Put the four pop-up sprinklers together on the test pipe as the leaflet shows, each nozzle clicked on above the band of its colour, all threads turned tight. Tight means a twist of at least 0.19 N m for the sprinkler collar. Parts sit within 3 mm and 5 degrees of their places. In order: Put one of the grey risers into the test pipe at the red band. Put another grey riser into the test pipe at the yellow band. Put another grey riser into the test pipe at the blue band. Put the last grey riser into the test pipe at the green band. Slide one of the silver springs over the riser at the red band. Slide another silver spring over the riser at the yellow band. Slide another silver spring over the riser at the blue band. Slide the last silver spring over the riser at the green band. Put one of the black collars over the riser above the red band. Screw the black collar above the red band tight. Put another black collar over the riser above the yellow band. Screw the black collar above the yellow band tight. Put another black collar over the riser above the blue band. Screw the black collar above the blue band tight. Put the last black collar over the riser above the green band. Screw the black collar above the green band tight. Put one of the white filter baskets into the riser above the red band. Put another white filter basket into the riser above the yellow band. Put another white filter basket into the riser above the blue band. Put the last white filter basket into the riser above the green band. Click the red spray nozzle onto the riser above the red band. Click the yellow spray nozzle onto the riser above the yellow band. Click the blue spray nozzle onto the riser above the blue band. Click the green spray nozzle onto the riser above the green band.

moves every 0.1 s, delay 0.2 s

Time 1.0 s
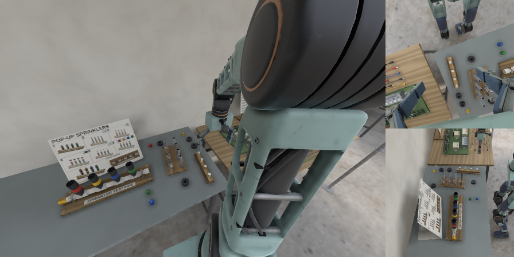C538 R528610360501600499406500466138e524501281

hold
B503502502
B511509506
B520517511
B529525515
B534529517
B534530518
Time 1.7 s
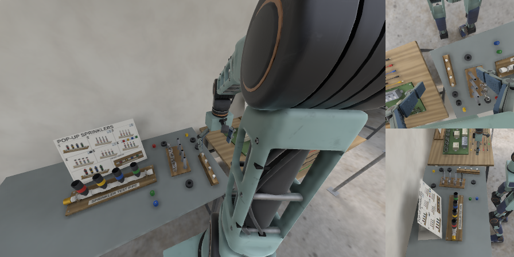C538 R528610360500600499406500466138e524501281

B532527517
B527523515
B518515510
B508507504
hold
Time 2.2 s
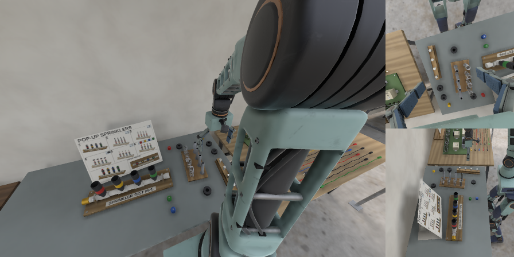C538 R528610360501600499406501466138e525501281

hold
hold
hold
hold
R499503501500498500460
R497506503500494500460
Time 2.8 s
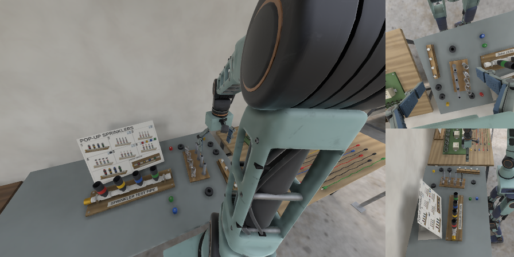C538 R528610360501600499406500466138e524501281

R494512506500490500460
R492518509500486500460
R490525510500483500460
R490531511501483500460
R491539510501484500460
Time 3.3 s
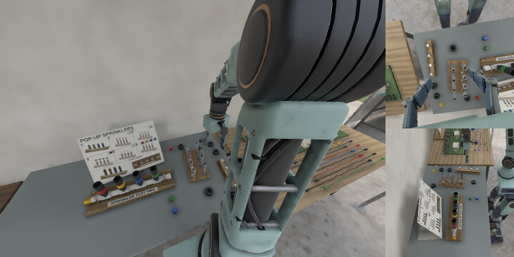C538 R525617363501600499414500450091e524503289

R492545508501485501474
R493547507501488501500
R496543504501493500500
R498535501
R500524500
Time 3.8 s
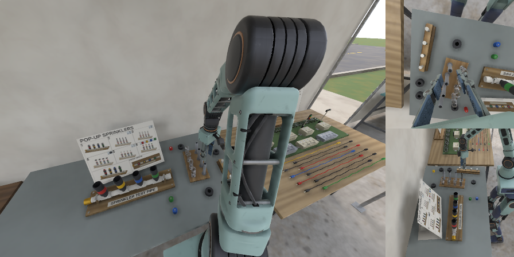C538 R521640368500600500430500428043e525509306

R500514500
R500507500500500500500
hold
hold
hold
